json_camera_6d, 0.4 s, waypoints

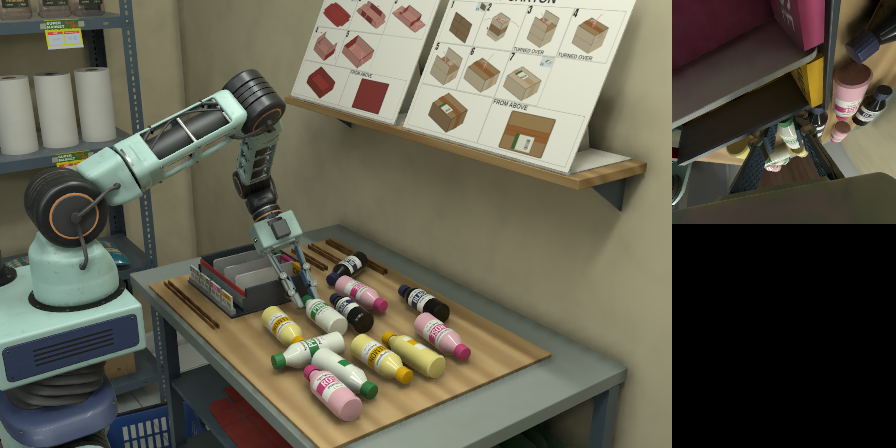R -67 154 1574, 43 89 -18, 86 -33 40, 26. Base. Camera 726, -1 -94 -34
{"arm": {"position": [-0.067, 0.154, 1.574], "rotation": [-0.293, 0.323, 0.900, 0.856, -0.331, 0.398], "gripper": 0.026}, "base": [0.000, 0.000, 0.000]}

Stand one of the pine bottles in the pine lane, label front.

{"arm": {"position": [-0.059, 0.124, 1.574], "rotation": [-0.193, 0.093, 0.977, 0.902, -0.375, 0.214], "gripper": 0.001}, "base": [0.000, 0.000, 0.000]}
